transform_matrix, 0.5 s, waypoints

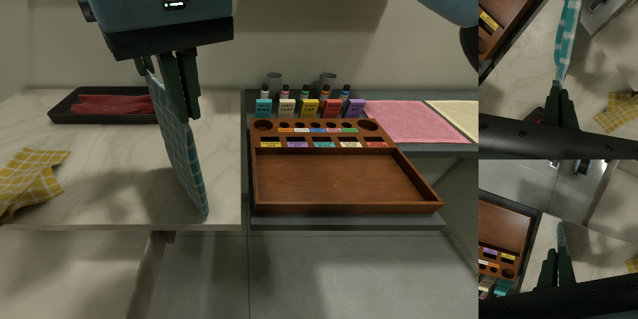R 449 64 1068, 0 0 -100, -54 84 0, 5. L 590 162 1067, 0 0 -100, -54 84 0, 3. Base. Head 0 45. Camera 228 0 1202, 71 0 -71, 0 -100 0
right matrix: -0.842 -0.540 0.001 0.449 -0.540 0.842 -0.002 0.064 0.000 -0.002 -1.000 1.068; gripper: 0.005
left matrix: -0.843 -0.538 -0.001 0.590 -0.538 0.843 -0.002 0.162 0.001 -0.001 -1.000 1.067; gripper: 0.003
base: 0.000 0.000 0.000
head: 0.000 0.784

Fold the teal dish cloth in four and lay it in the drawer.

right matrix: -0.674 -0.739 0.001 0.457 -0.739 0.674 -0.002 0.045 0.000 -0.002 -1.000 1.068
left matrix: -0.675 -0.738 -0.007 0.570 -0.738 0.675 -0.002 0.177 0.006 0.004 -1.000 1.067
